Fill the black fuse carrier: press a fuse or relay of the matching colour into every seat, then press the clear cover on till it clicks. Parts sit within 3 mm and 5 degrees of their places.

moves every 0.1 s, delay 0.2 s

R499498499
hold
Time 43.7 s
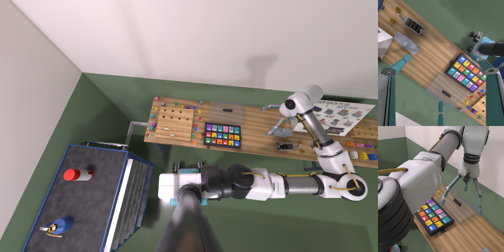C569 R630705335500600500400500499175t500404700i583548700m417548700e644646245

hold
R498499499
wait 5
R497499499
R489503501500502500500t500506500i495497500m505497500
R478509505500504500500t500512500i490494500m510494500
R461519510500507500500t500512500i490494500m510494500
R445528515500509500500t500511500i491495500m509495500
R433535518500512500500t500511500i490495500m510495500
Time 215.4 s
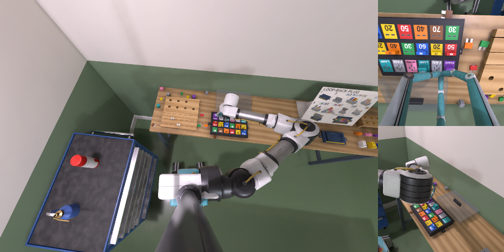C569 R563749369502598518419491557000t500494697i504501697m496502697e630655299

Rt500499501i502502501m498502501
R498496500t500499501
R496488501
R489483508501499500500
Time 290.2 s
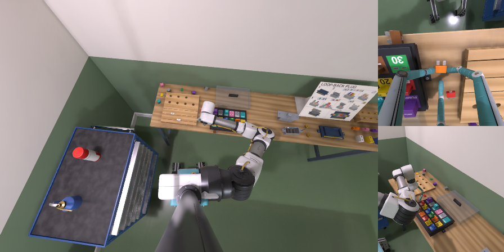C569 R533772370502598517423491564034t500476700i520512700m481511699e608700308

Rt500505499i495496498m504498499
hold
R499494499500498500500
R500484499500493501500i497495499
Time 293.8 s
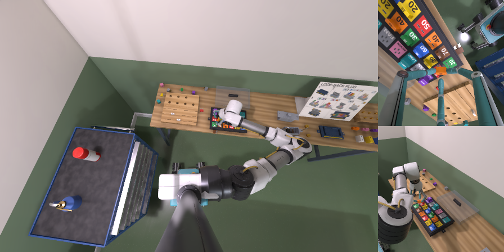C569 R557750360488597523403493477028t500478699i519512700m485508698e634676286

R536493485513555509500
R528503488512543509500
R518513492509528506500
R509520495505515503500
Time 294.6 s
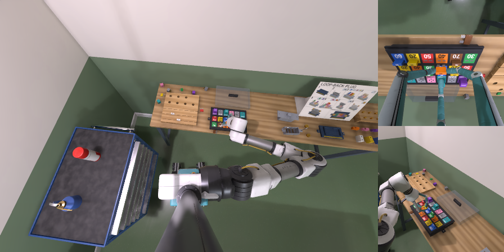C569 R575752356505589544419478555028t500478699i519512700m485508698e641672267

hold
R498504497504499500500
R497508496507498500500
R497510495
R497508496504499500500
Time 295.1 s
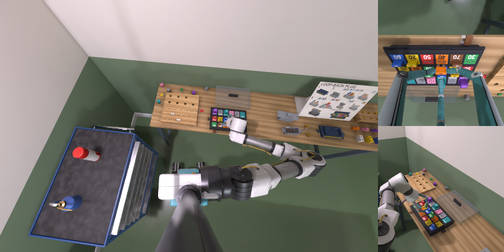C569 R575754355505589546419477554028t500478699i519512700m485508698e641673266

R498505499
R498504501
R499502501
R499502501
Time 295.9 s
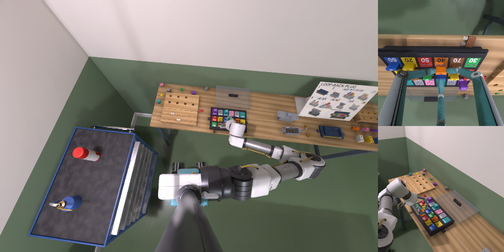C569 R575757356505586550419474552028t500478699i519512700m485508698e641674266

hold
hold
hold
Rt500505499i495492497m503498499
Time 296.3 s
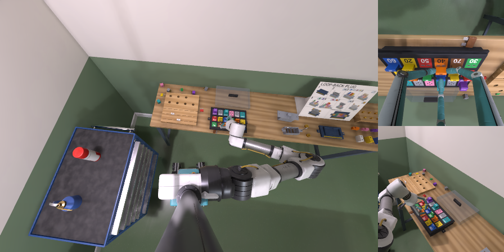C569 R575758356505586550419474552028t500478699i518512700m485508698e641674266

Rt500509497i489488495m508495497
Rt500512497i486487494m511494496
R498501499t500513496i486486494
R498502499t500512497
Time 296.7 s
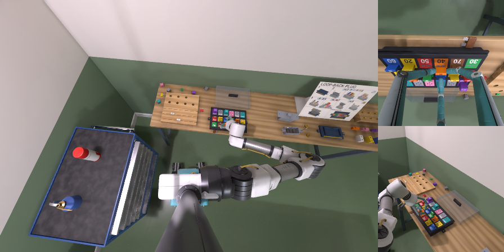C569 R575758356505586550419474552024t500479699i518511699m489506697e641674266

R498504499i487485494
R499505499
R499506499
R499506499i488484495e501497500
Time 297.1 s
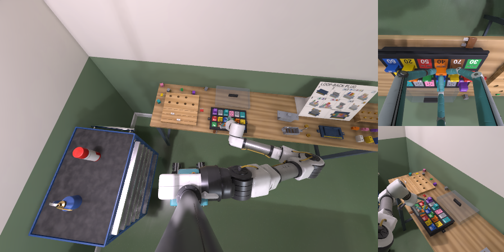C569 R575759356505586550418474552019t500480699i517512699m495503695e641675266

hold
hold
Ri489483495m503499499
hold
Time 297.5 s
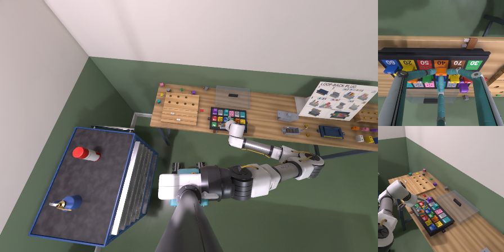C569 R575759356505586550418474552018t500479699i516512698m495503695e641674267

hold
Rt500506499i495491498m501500500
R499501499t500501500i499500500m500500501
Rt500499500i501500500m499500500
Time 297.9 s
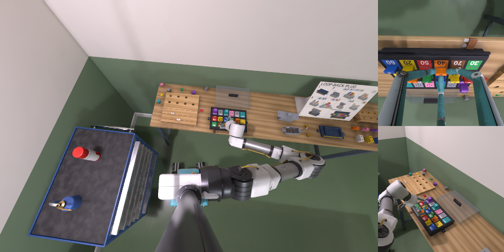C569 R575759356505586550418474552019t500479699i517512698m495503695e641674267

R498500500t500498500i501500500m499501500
R498498500t500498500i502500500m498501500
Rm499501500
hold
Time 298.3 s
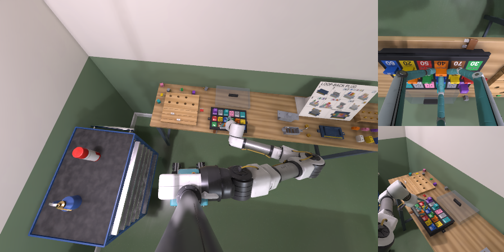C569 R575760355505587550418474552022t500477699i518513699m494504695e641674266

R499497499
R499495499499500500500
R499492500497500500500i499499500
R500488501492500501500
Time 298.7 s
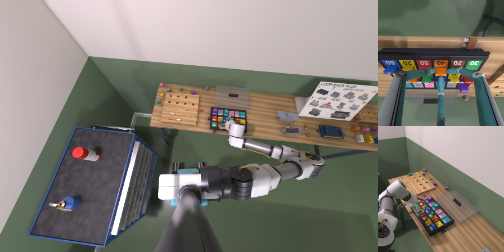C569 R574759355505586550419474552024t500476699i519514699m493505695e641674266

R500486502487501501500
R500486504482501502500t500501500
R499489504479501502500t500502500
R499493504477501502500m496502501
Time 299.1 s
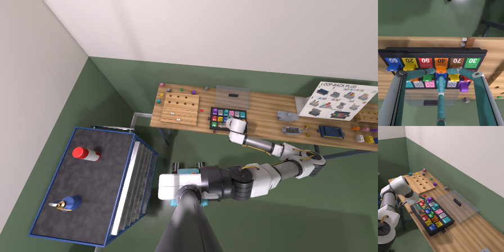C569 R575756355504591542419478555024t500476699i519513699m493505695e641673268

R498495503478501502500t500499500i501499500m490505502
R498497501484500502500i502499500m489506503
Ri502500501m492505503
R499498498497500500500m496503502
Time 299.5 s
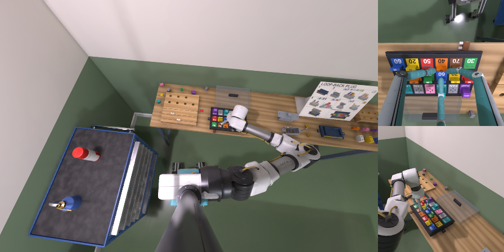C569 R575755355502598519420490559028t500477699i519512699m486508697e638674277

Rm498501501
R499499499
hold
Rt500504501i495497500m504497501
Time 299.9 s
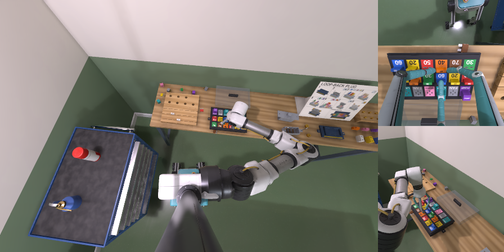C569 R575755355501599514420493560034t500476699i521512700m480511699e637674279

R499500499t500510501i491494500m508495501
Rt500505499i493495498m507496498
R499501500t500518493i477486490m523487490
Rt500501500i499499500m502499500
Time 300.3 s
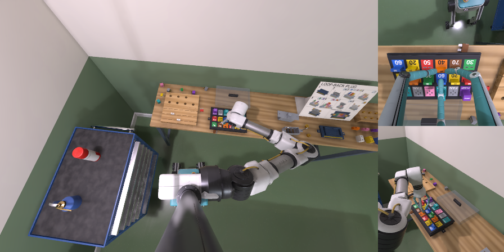C569 R575755355502599514420493560020t500483700i514508700m486508700e637674280

Rt500511497i488493496m513493496
R498502499t500494503i506505504m494505504
R498506498t500496502
R498510498
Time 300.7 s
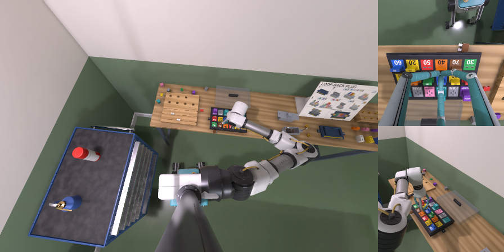C569 R575755355502599514420493560000t500492697i505502697m496502697e637675280

R499513498
R499515498i504502501m499500500
Ri505503502
Rt500498502
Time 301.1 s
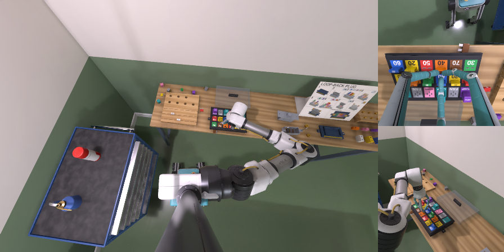C569 R575757356502599514420493560010t500488698i508504698m489507700e637675281

Ri507503503
Rt500496503i508503503
Rt500495503i509503503
R499507499t500498503i504500503m503498500
R499499499t500503500i496496499m509495497
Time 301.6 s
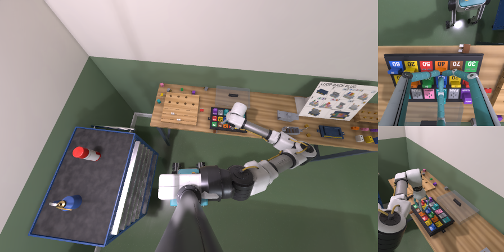C568 R575758356502599514420493560009t500490698i508506698m489506700e637676281

R497490501500503500500t500519492i476485488m527484486
R487485509499516501500t500533483i460476475m541477474
R475480518498532502500t500525488i468482482m532482482e484509531
R463484526497546503500t500521491i473485485m527484485e472517546
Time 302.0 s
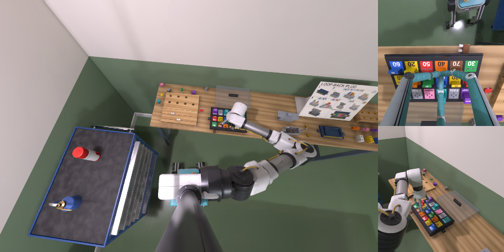C569 R575757355502599514421493561000t500495697i504502697m497502697e637676280

R464490526496546502500t500495503i502501502m498500502e471517545
R474495518497532501500t500504499i490495497m509494497
Rt500495502i504503502m496502502
Rt500498502i503502502
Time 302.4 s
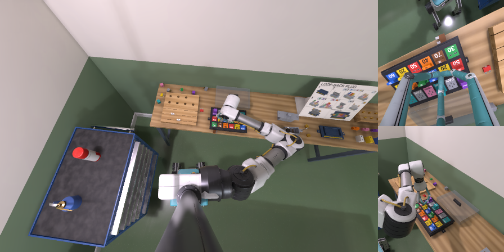C569 R565753362504600508457494590000t500493698i505502698m496502698e629681292

Rt500498501
hold
R499496500500501500500
R497489500500502500500
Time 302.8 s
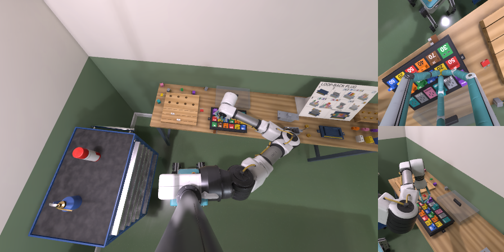C569 R564752364505600507464495593005t500491699i508504700m493504699e627682296

R492484504500508500500
R482487512499522500500
R471495521498537500500
R462503528497549499500
